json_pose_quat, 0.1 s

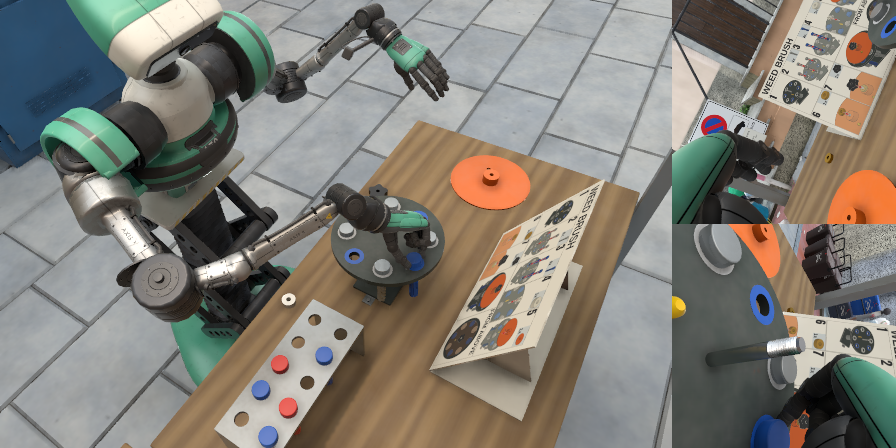R 596 34 163, 45 -16 -88, 34 94 0, 15, tips 14 26 124, 15 66 126, 7 44 64, -10 42 57, -22 41 52. L 419 450 253, 47 17 -87, -80 51 -33, 96, tips 15 12 123, 21 -106 124, 4 -106 125, -13 -107 122, -28 -104 102. Base. Camera 805 -538 966, -37 54 -76, 86 51 -5
{"right": {"position": [0.596, 0.034, 0.163], "rotation": [0.245, 0.165, 0.955, -0.040], "gripper": 0.015, "thumb": [0.014, 0.026, 0.124], "index": [0.015, 0.066, 0.126], "middle": [0.007, 0.044, 0.064], "ring": [-0.010, 0.042, 0.057], "little": [-0.022, 0.041, 0.052]}, "left": {"position": [0.419, 0.450, 0.253], "rotation": [0.254, -0.494, 0.830, -0.046], "gripper": 0.096, "thumb": [0.015, 0.012, 0.123], "index": [0.021, -0.106, 0.124], "middle": [0.004, -0.106, 0.125], "ring": [-0.013, -0.107, 0.122], "little": [-0.028, -0.104, 0.102]}, "base": [0.000, 0.000, 0.000]}

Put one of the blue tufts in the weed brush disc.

{"right": {"position": [0.594, 0.034, 0.163], "rotation": [0.244, 0.165, 0.955, -0.040], "gripper": 0.000, "thumb": [0.014, 0.027, 0.123], "index": [0.015, 0.065, 0.125], "ring": [-0.011, 0.043, 0.057]}}
